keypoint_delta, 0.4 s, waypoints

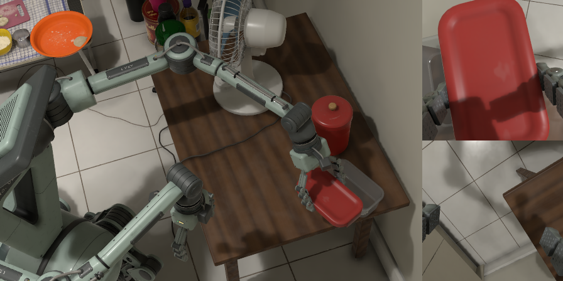R -156 1461 764, 0 100 0, 47 0 88, 116. L 163 1551 914, 29 89 -35, -77 0 -64, 97. Camera 1652, -7 81 58, 100 8 0

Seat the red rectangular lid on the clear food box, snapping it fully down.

R500500500 L535507543526499503510487491
